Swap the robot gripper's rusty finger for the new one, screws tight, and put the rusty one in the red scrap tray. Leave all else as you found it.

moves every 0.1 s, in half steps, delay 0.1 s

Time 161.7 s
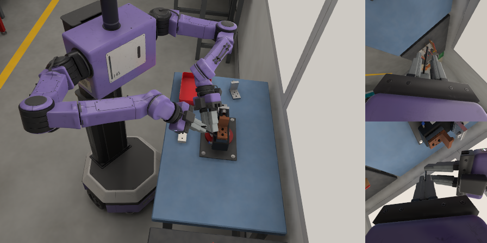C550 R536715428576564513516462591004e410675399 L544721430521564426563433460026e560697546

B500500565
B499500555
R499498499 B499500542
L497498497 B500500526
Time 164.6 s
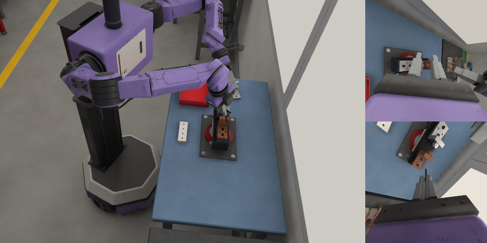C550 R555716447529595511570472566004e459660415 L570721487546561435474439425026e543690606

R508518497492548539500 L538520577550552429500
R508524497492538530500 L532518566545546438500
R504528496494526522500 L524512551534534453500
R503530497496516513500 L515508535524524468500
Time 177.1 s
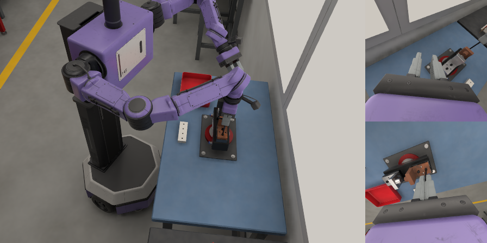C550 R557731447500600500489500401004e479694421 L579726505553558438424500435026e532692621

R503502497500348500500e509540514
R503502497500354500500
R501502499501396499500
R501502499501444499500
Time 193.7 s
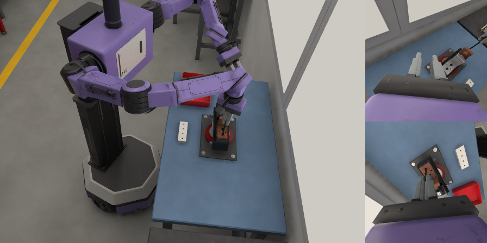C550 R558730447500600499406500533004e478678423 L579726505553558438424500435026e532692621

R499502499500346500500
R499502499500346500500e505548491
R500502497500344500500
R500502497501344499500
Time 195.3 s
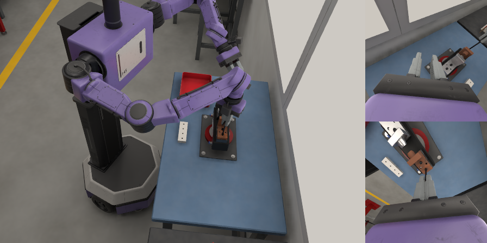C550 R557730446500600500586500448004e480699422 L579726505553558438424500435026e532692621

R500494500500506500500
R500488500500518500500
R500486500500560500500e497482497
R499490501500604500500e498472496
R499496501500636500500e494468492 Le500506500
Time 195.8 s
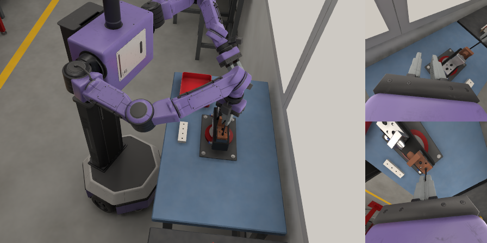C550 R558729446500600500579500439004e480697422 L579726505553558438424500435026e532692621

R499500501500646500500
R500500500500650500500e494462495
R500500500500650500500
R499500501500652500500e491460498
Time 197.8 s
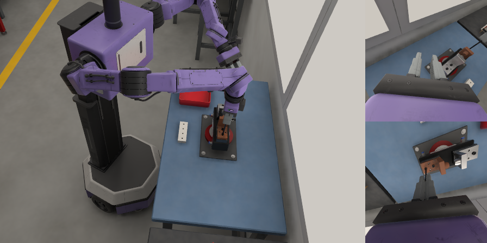C550 R558729447500600500532500595004e476666429 L579726505553558438424500435026e532693621

R499500499500642500500
R499504499500602500500
R499510499500546500500
R500510500500470500500
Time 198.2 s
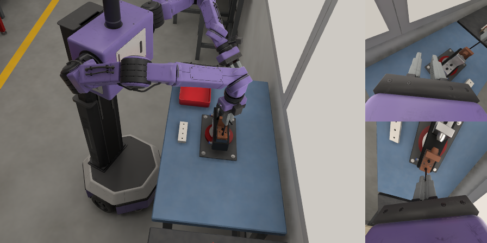C550 R558729446500600500591500541004e476660434 L579726505553558438424500435026e532693621

R501506501500410500500e502524477
R501502501500370500500
R501502501500356500500
R501502501503352500500e503538470
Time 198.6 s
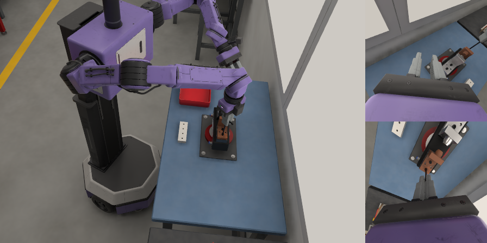C550 R558730446500600499572500570004e476663432 L579726505553558438424500435026e532693621

R501502501503352500500
R500502500501350501500e503542473
R500502500500350500500
R499502501500350500500
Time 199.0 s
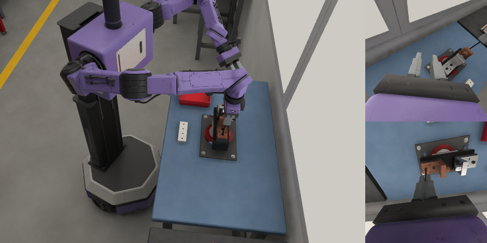C550 R558730447500600500494500600004e477669427 L579726505553558438424500435026e532693621

R499502501501350499500e503538479
R499502501501350499500
R497502500500350500500e503542481
R497502500500352500500
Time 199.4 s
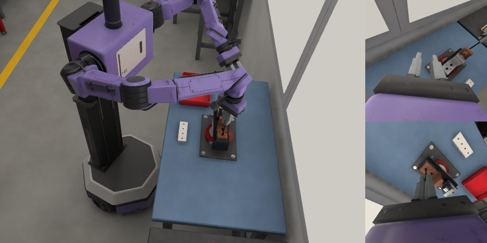C550 R558730447500600500419500559004e477675424 L579726505553558438424500435026e532693621

R499502499500352500500e501542484
R499502499500352500500
R499502499500350500500e502542489
R500502497500350500500
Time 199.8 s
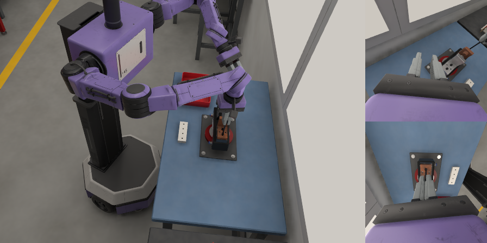C550 R557730447500600499403500477004e478681422 L579726505553558438424500435026e532693621

R500502497501350501500e501544493
R500502497501352501500
R500502497501352499500e504544496
R500502497501352499500
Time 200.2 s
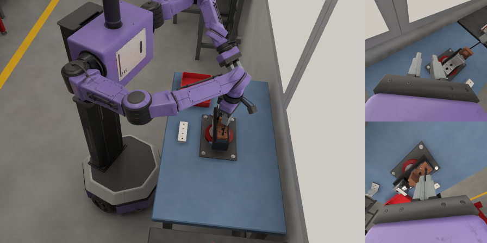C550 R557730447500600499455499411004e479687421 L579726505553558438424500435026e532693621

R500502497501358499500e507544501
R500502497500398500500
R501502499
R501502499500482500500
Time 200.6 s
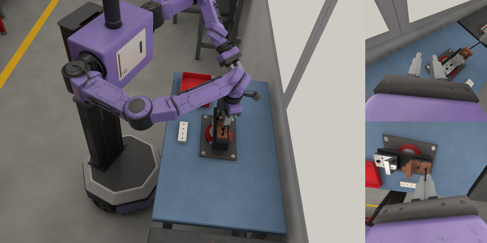C550 R557730446500600500533500406004e479694421 L579725505553558438424500435026e532693621

hold
hold
R500502500
R500498500500504500500
R500490500500512500500
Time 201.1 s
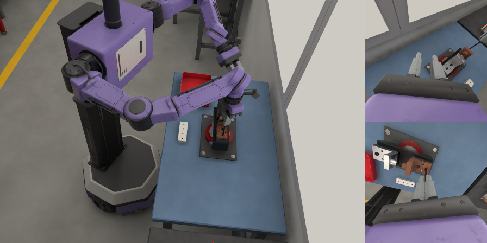C550 R557730446500600500540500408004e479694421 L579726505553558438424500435026e532693621

R500482500500538500500
R499472501500578500500
R499468504500614500500e499452504
R499464510500632500500e498448509
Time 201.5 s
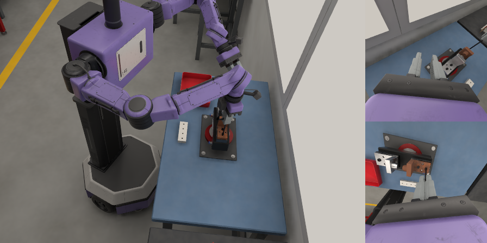C550 R557728446500600500522500402004e479691421 L579726505553558438424500435026e532693621

R502470515500638500500e501450514
R503480521500638500500e498452514
R503492524500640500500e499456516
R503498524500640500500e501462517
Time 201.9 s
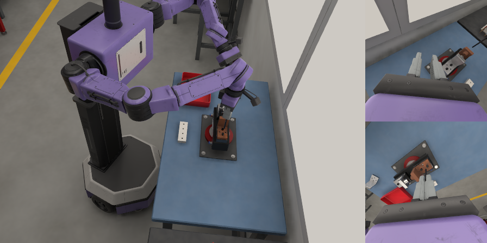C550 R558723449500600500446500416004e479682423 L579726505553558438424500435026e532693621

R503500521500640500500e500462518
R504500520500638500500e498462520
R502500515500638500500e498462520
R502498510500640500500e497462519
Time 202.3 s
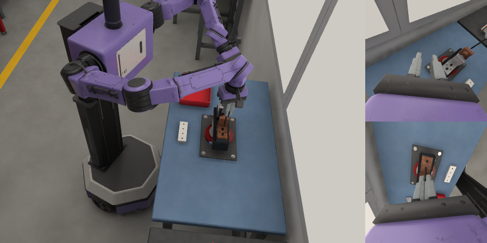C550 R558723452500600500402500482004e479676426 L579726505553558438424500435026e532693621

R500498506500640500500e497464519
R501498501500640500500
R501500499500640500500
R501500499500640500500e495468520
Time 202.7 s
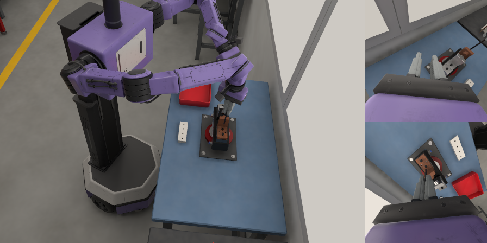C550 R558723454500600500420500560004e478669429 L579726505553558438424500435026e532693621

R501500499500638500500
R501498499501638499500
R500498497501638499500e494470522
R500498497500640500500
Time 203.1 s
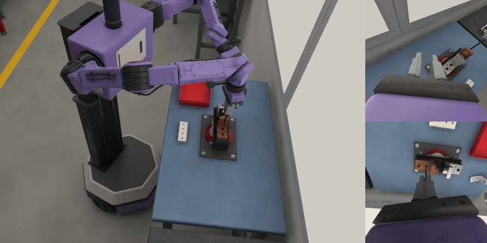C550 R559723454500600500489500599004e478664433 L579726505553558438424500435026e532693621

R499500499500640500500
R499500499500640500500e496474529
R499498499500638500500
R497498497500638500500
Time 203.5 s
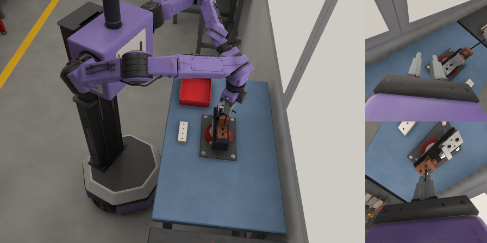C550 R559723453500600500565500576004e477659438 L579726505553558438424500435026e532693621

R497498497500638500500e496476531
R499500499500640500500
R497500500500640500500
R497500500500640500500
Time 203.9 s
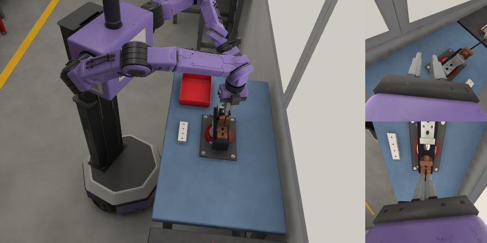C550 R558723453500600500600500505004e476655443 L579726505553558438424500435026e532693621

R499500501499614499500e497484530
R499506501499570499500
R500508500500530500500
hold
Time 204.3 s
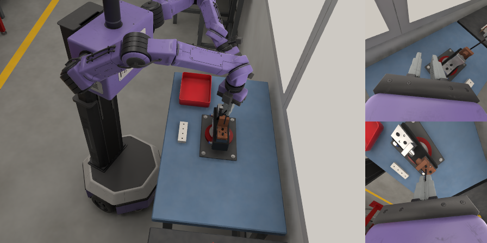C550 R558723453500600500580500440004e476652449 L579726505553558438424500435026e532693621

hold
hold
R499500501
hold
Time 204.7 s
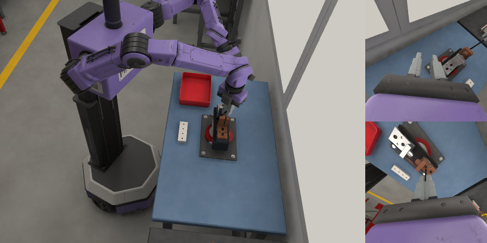C550 R558724453500600500578500437004e476652449 L579726505553558438424500435026e532693621

hold
R500500500500502500500
hold
hold
hold
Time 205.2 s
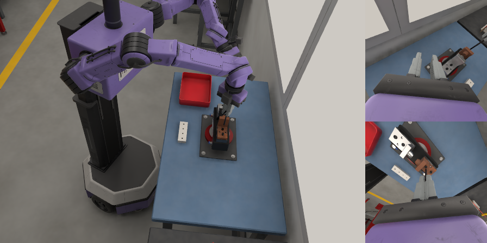C550 R558724453500600500577500437004e476652449 L579726505553558438424500435026e532693621

R499506499
R499514499
R499524499
R499532499
R500532500
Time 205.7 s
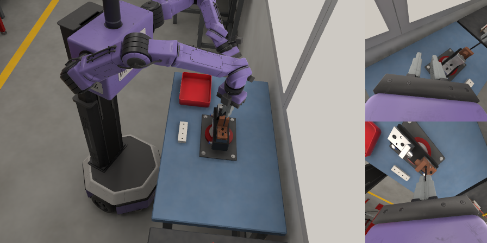C550 R558726453500600500577500437004e476653449 L579726505553558438424500435026e532693621

R500526500
R500518500
R499512499500494500500
R499506499500466500500
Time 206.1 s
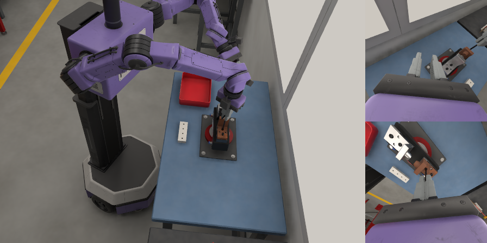C550 R558731453500600500577500437004e477654449 L579726505553558438424500435026e532693621

R500504500500440500500
R501502499500444500500
R500502500500466500500
hold
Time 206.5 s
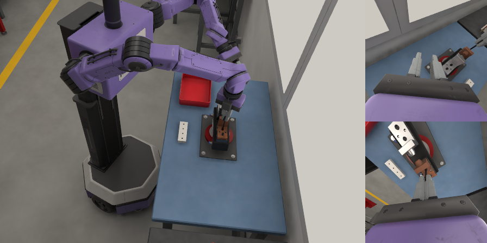C550 R558731453500600500591500458004e477654447 L579726505553558438424500435026e532693621

hold
hold
R500502500500454500500
R501502499500406500500e501518469
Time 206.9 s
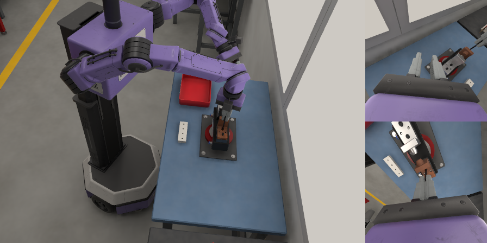C550 R558731453500600500593500463004e477655446 L579726505553558438424500435026e532693621

R501502499500370500500
R501502499501358501500
R503502500501356501500e503530457
R501502501500356500500
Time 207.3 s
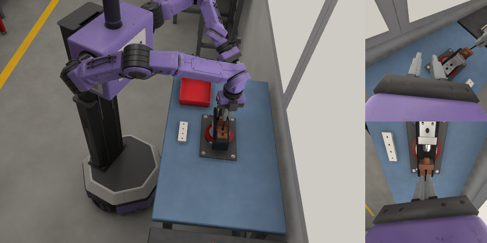C550 R558731453500600500597500524004e477657441 L579726505553558438424500435026e532693621

R501502501500356500500
R501502501500354500500e502534464
R500502500501354501500
R499502501501354501500
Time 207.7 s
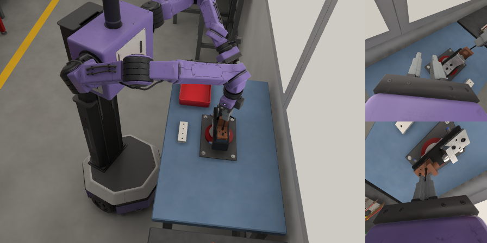C550 R559731453500600500546500589004e478662435 L579726505553558438424500435026e532693621

R499502501501356501500e504536471
R499502501500356500500
R499502501500356500500e504540474
R497502500500356500500
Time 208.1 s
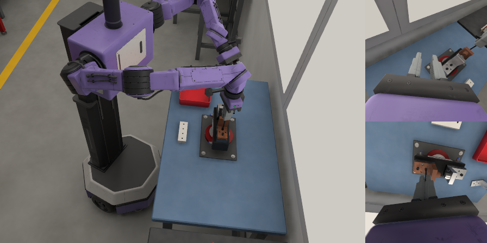C550 R559731454500600500464500593004e478668430 L579726505553558438424500435026e532693621

R497502500500356500500
R497502500500354500500e505540480
R497502500500354500500
R499502499500354500500
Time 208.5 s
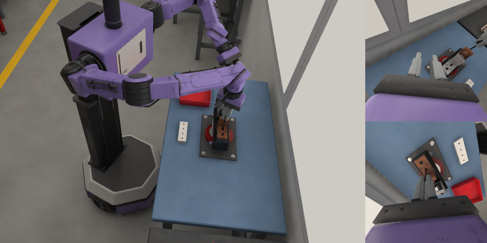C550 R558731454500600500406500535004e479674427 L579726505553558438424500435026e532693621

R499502499500356500500e505544486
R497502497500356500500
R497502497500356500500
R497502497500356500500e507540493
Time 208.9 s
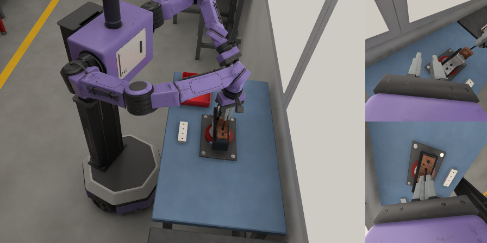C550 R558731454500600500412500453004e479680424 L579726505553558438424500435026e532693621

R500502497500354500500
R500502497500362500500
R500502497500402500500e503532497
R499502499500448500500
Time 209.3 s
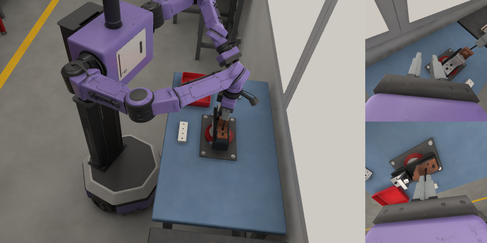C550 R558731453500600500477500403004e480686423 L579726505553558438424500435026e532693621

hold
hold
hold
R500494500500506500500
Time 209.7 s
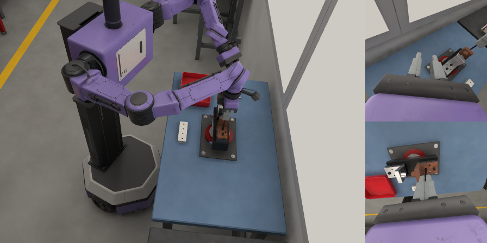C550 R558731453501600500500500400004e480689423 L579726505553558438424500435026e532693621

R500488500500520500500
R500486500500560500500
R499490501500602500500
R500496503500634500500e495460506
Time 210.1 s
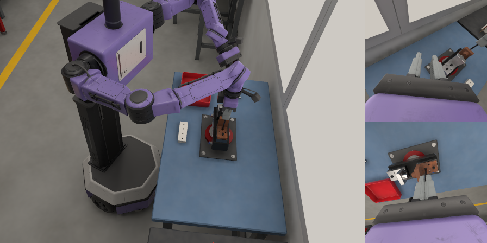C550 R558730453500600500480500402004e480687423 L579726505553558438424500435026e532693621

R500498503500648500500
R501500501500650500500e496462510
R501498501500652500500
R501500501500652500500e496466513
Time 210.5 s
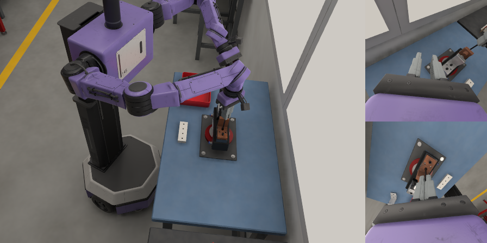C550 R558730454500600499413500450004e479680424 L579726505553558438424500435026e532693621

R501498501500652500500
R501500499500650500500
R501500499500650500500e497464519
R501500499501652499500
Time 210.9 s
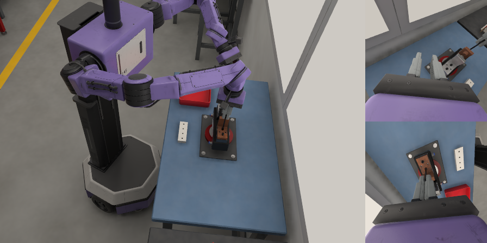C550 R558730454500600499407500536004e479673427 L579726505553558438424500435026e532693621

R501500499501652499500
R501498499501652499500e497466521
R501498499501650501500
R500498497501652501500
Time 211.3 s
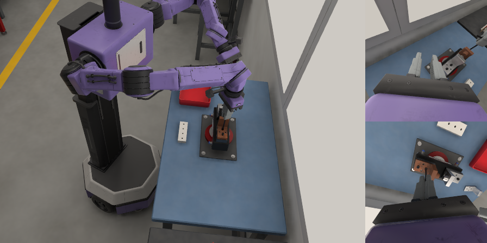C550 R558730454500600500470500595004e478667431 L579726505553558438424500435026e532693621

R500500497500650500500e497468530
R500500497500652500500
R499500499500650500500
R497500497500652500500e497470533
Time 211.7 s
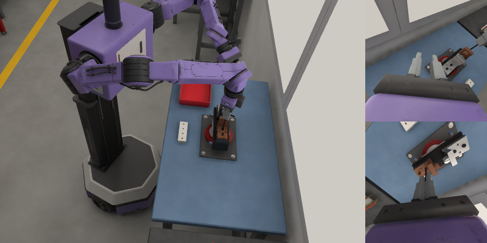C550 R559730453500600500555500584004e478662436 L579726505553558438424500435026e532693621

R499500499500650500500
R497500500500650500500
R499500499500650500500e496476540
R497498500500652500500
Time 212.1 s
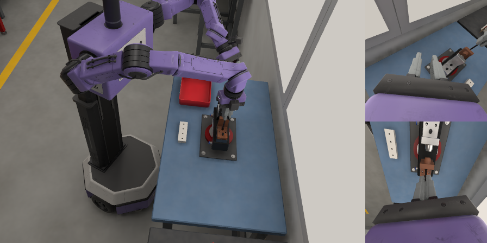C550 R558730453500600500599500510004e477657442 L579726505553558438424500435026e532693621

R497500500500644500500
R499504499499602499500
R499510499499546499500
R501510499500468500500e501508484
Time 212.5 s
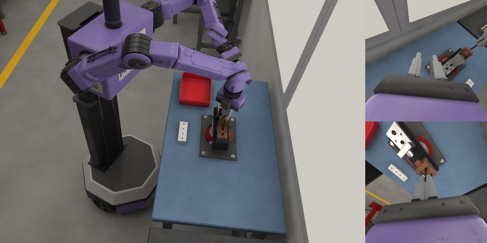C550 R558730453500600500580500440004e477653449 L579726505553558438424500435026e532693621

R500506500500406500500e502516464
R501502499500366500500
R501502499501352501500
R501502499501348501500e503528455
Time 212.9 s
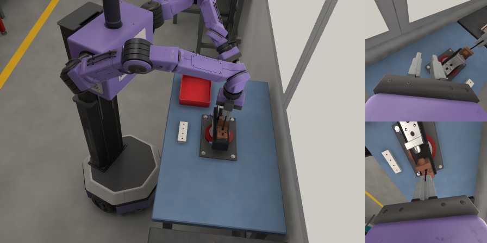C550 R558731453501600500599499487004e477655446 L579726505553558438424500435026e532693621

R503502500500346500500
R501502501500346500500
R501502501500346500500e504534460
R500502500501346501500
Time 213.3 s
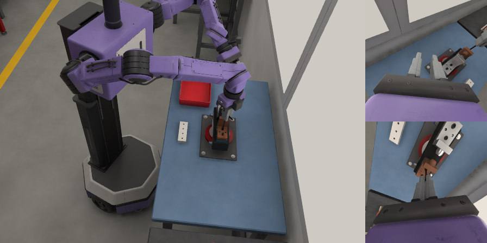C550 R558731453500600500572500569004e477659439 L579726505553558438424500435026e532693621

R500502500501346501500
R499502501501346501500e504538466
R499502501500346500500
R499502501500346500500e506542470
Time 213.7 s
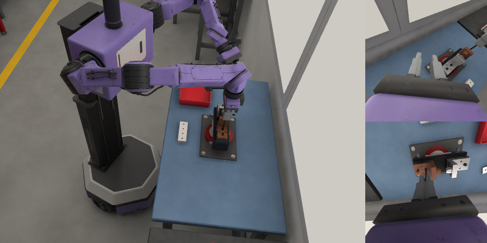C550 R559731454500600500491500600004e478665433 L579726505553558438424500435026e532693621

R499502501500346500500
R497502500501346501500
R497502500500346500500e504542477
R497502500500346500500
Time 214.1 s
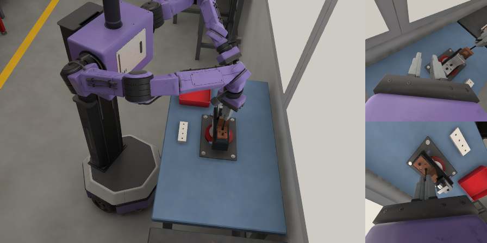C550 R558731454500600500416500555004e478671428 L579726505553558438424500435026e532693621

R497502500500346500500
R497502497500346500500e503542481
R497502497500346500500
R497502497501346501500e505548486
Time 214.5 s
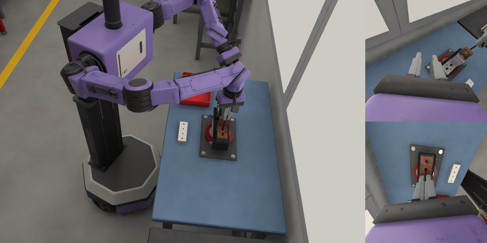C550 R558731454500600499405500469004e479677425 L579726505553558438424500435026e532693621

R498502496501346501500
R500502497500346500500e508546494
R500502497500354500500
R499502499500396500500
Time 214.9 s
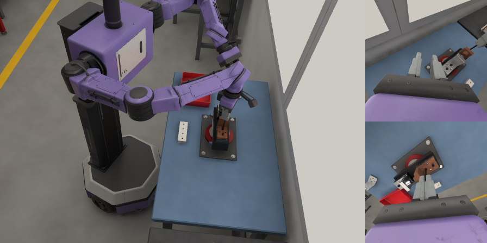C550 R558731454500600500465500406004e480684423 L579726505553558438424500435026e532693621

R499502499500444500500
hold
hold
hold
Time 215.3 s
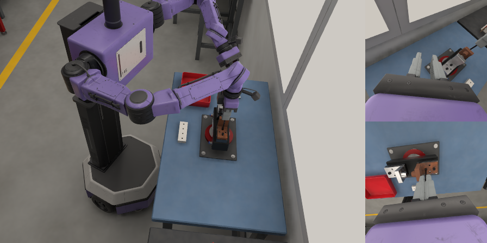C550 R558731453501600500500500400004e480688423 L579726505553558438424500435026e532693621

R500494500501506501500
R500488500501520501500
R500486500500560500500e497480503
R499490501500602500500e499472504
R499496501500634500500e496468504
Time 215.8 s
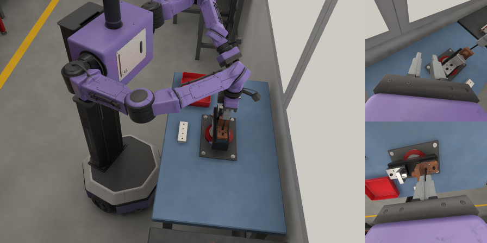C550 R558730453500600500488500401004e480686423 L579726505553558438424500435026e532693621

R500500503500648500500
R501500501500650500500e496460510
R501500501500652500500
R501498501500652500500e496462513
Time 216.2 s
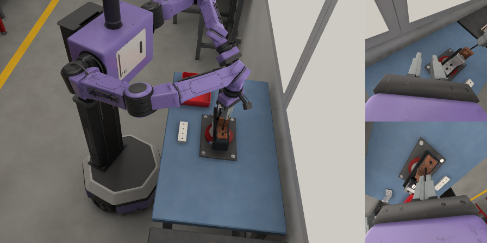C550 R558729454500600500419500441004e479680424 L579726505553558438424500435026e532693621

R501498501500652500500
R501498499500650500500
R501500499500650500500e497464519
R501500499500652500500
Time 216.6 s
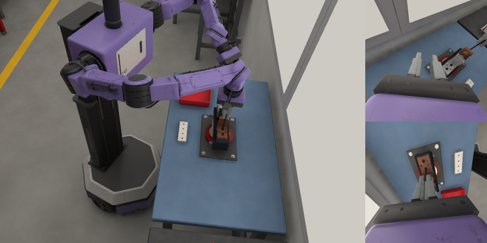C550 R558729454500600500403500526004e479673427 L579726505553558438424500435026e532693621

R501500499501652501500
R501500496500652500500e497466524
R500500497500650500500
R500500497500650500500
